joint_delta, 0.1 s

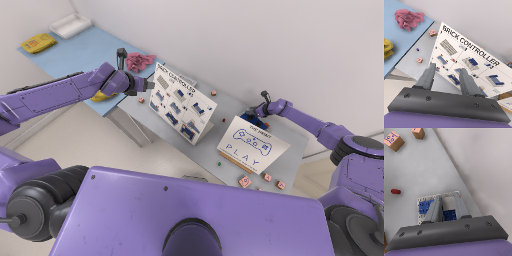R joints 67 46 78 63 112 33 -60, 632 -289 47, 41 41 -81, 71 -71 0, 31. L joints 118 82 61 135 39 69 37, 499 269 330, 66 -8 -74, -12 -99 0, 58. Torso joints 832. Base. Head 8 64. Camera 109 10 767, 43 6 -90, 14 -99 0

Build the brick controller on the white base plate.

R495487495483498506500490 L500493501495502500502500 B500500500
